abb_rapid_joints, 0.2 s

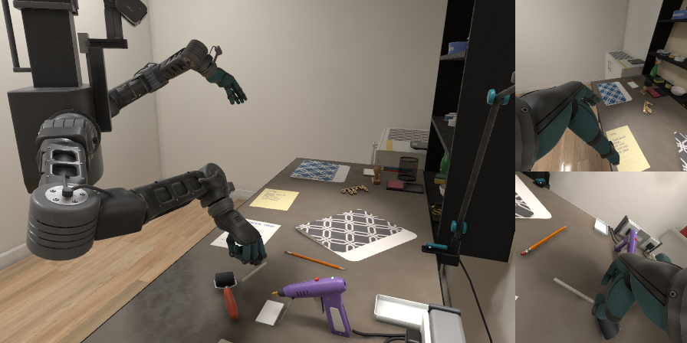R joints -1 79 -14 132 35 -92 100, 416 -423 47, 1 0 -100, 57 -82 1, 10, tips 17 29 106, 18 64 108, 6 43 75, -10 40 66. L joints 115 40 -85 110 -112 100 -53, 557 130 387, 42 -32 -85, -61 -80 0, 96, tips 15 12 123, 21 -106 124, 4 -106 125, -13 -107 122. Torso joints 367. Base. Camera 189 -1173 514, 31 91 -29, 95 -32 0
T_ROB_R: MoveAbsJ [-0.9,79.5,-13.8,131.8,35.4,-92.2,99.5], vmax, fine, tool0;
T_ROB_R: g_MoveTo 9.5;
T_ROB_R: Set_thumb [17.4,29.4,106.5];
T_ROB_R: Set_index [17.8,64.4,107.6];
T_ROB_R: Set_middle [6.3,43.5,74.5];
T_ROB_R: Set_ring [-9.9,40.3,66.4];
T_ROB_L: MoveAbsJ [115.0,40.2,-85.0,110.2,-112.3,99.8,-52.6], vmax, fine, tool0;
T_ROB_L: g_MoveTo 96.0;
T_ROB_L: Set_thumb [15.0,12.0,123.1];
T_ROB_L: Set_index [21.1,-105.6,124.2];
T_ROB_L: Set_middle [3.9,-106.2,125.3];
T_ROB_L: Set_ring [-12.6,-106.9,121.5];
Set_torso [366.9];
Set_base [0.0,0.0,0.0];

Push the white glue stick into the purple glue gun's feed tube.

T_ROB_R: MoveAbsJ [5.0,70.2,-20.4,128.2,27.9,-95.2,95.8], vmax, fine, tool0;
T_ROB_R: g_MoveTo 9.7;
T_ROB_R: Set_thumb [17.3,28.6,106.3];
T_ROB_R: Set_index [18.0,64.6,107.5];
T_ROB_R: Set_middle [6.3,43.5,74.7];
T_ROB_R: Set_ring [-9.9,40.3,66.5];
T_ROB_L: MoveAbsJ [114.9,40.3,-85.1,110.4,-112.3,99.8,-52.5], vmax, fine, tool0;
Set_torso [367.7];
Set_base [0.1,0.2,0.0];
